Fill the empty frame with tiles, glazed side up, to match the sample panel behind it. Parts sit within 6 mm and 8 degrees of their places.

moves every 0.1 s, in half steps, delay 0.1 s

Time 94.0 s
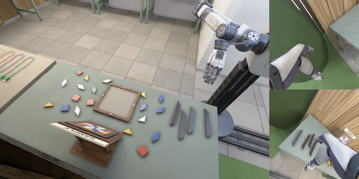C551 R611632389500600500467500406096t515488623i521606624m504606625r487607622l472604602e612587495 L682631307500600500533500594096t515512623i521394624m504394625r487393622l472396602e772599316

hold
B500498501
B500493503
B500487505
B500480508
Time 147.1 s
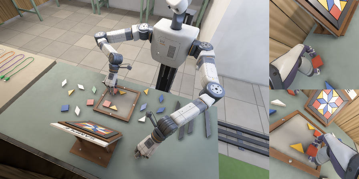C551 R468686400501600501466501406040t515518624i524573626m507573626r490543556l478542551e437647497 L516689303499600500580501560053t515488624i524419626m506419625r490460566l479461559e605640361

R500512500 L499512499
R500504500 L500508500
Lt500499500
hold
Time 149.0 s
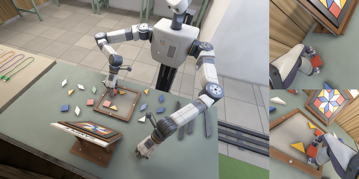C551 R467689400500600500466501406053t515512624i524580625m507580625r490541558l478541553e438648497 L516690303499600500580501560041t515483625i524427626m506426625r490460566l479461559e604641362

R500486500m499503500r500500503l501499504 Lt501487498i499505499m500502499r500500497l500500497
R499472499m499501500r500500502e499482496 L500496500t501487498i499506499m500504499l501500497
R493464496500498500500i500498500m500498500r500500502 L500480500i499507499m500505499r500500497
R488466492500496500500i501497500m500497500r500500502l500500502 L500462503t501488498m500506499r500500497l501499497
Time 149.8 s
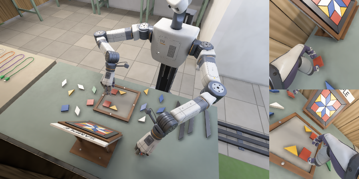C551 R463680397500600501471501404054t515513624i524581625m506582625r490540565l479539560e437644496 L515682305499600500578500562026t516473623i523432625m507431624r490460560l479460554e605637361

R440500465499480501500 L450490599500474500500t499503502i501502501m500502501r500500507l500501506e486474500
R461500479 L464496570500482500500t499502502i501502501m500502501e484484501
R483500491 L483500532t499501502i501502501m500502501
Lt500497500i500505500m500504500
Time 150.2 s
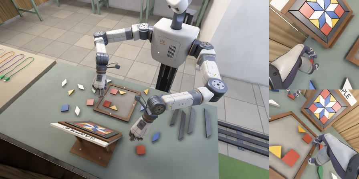C551 R452680391500600501483501401053t515513624i524581625m506581625r490540566l479539560e437644495 L506679321500600499569501573022t515472624i524435625m506434625r490460564l479461558e604632361

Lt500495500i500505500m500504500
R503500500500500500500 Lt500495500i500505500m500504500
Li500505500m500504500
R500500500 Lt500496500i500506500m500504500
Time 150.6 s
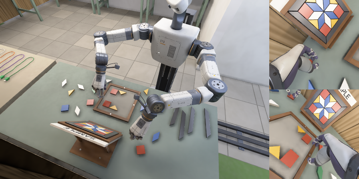C551 R452680391500600500483500401053t515513624i524581625m506581625r490540566l479539560e437644495 L506679322500600500568500573012t515467624i524441626m506438625r490460566l479461560e604632361

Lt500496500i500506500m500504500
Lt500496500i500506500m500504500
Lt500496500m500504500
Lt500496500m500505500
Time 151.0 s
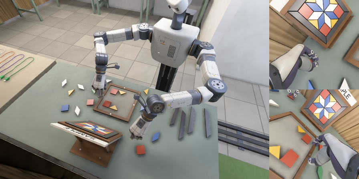C551 R452680391500600500483500401053t515513624i524581625m506581625r490540566l479539560e437644494 L506679322500600500568500573002t515463624i524448626m506443625r490460566l479461560e604632361

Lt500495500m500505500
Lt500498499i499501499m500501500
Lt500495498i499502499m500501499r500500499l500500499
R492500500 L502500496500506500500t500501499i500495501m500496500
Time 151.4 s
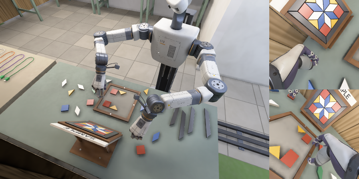C551 R452680391500600500483500401053t515513624i524581625m506581625r490540566l479539560e437644494 L506679322500600500568500573000t515459625i524450626m507448625r490460566l479461560e604632361

R479500498500498500500 L503500489500514500500t500515501i501485502m500486501
R456498497500496500500 L509500475500526500500t500525501i501474500m500476501r500500501l500500501
R438498495500494500500 L513502464500540500500t500526500
R420496493500492500500 L519506453500554500500i499485498m500485499
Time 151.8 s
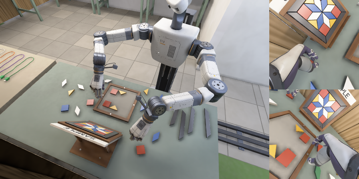C551 R447680390500600501484500401053t515513624i524581625m506581625r490540566l479539560e437644495 L507679319500600500575500566021t515471625i525436627m507435626r490460565l479461559e604633361

R407496491500492500500 L520512446500562500500i499492499
R407496491500492500500 L520518446500560500500m500496500
R417496493499492501500 L517526451500556500500
R438498495499494501500 L511528465500542500500
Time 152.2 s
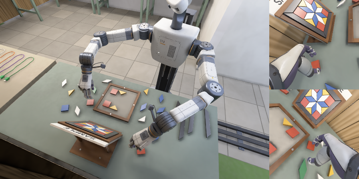C551 R430679389500600501490501401053t515513624i524581625m506581625r490540566l479539560e437644493 L511681309500600500595500532052t515487624i524420625m507420625r490460566l478461560e600638362

R460498499 L508526479499528501500
R480498499500498500500 L506516489497514500500
hold
L501500499500502500500
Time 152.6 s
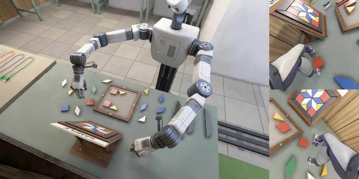C551 R420678388500600500493500400053t515513624i524581625m506581625r490540566l479539560e438644491 L513686304500600500600500510053t515488624i524419625m507419626r490460566l478461560e590639365

hold
hold
hold
hold
